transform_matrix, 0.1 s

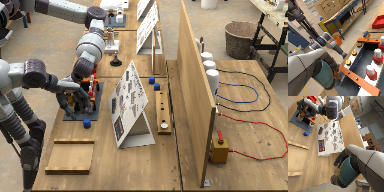R 490 -582 336, 37 -30 -88, 58 82 -3, 36, tips 21 30 153, 30 86 155, 5 87 155. L 368 -145 113, -1 -2 -100, 88 -47 0, 21, tips 23 -38 153, 30 -76 154, 6 -82 155. Base. Camera 731 -1713 1185, 2 83 -56, 100 -2 1
right matrix: -0.728 0.575 0.373 0.490 0.493 0.817 -0.298 -0.582 -0.476 -0.033 -0.879 0.336; gripper: 0.036; thumb: 0.021 0.030 0.153; index: 0.030 0.086 0.155; middle: 0.005 0.087 0.155
left matrix: 0.469 0.883 -0.007 0.368 0.883 -0.469 -0.019 -0.145 -0.020 0.003 -1.000 0.113; gripper: 0.021; thumb: 0.023 -0.038 0.153; index: 0.030 -0.076 0.154; middle: 0.006 -0.082 0.155
base: 0.000 0.000 0.000

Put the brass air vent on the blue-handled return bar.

right matrix: -0.727 0.575 0.375 0.490 0.493 0.818 -0.297 -0.582 -0.477 -0.031 -0.878 0.336; middle: 0.005 0.086 0.155
left matrix: 0.814 0.581 -0.002 0.369 0.581 -0.814 -0.002 -0.149 -0.003 0.000 -1.000 0.114; gripper: 0.006; thumb: 0.021 -0.049 0.150; index: 0.029 -0.068 0.152; middle: 0.006 -0.077 0.153
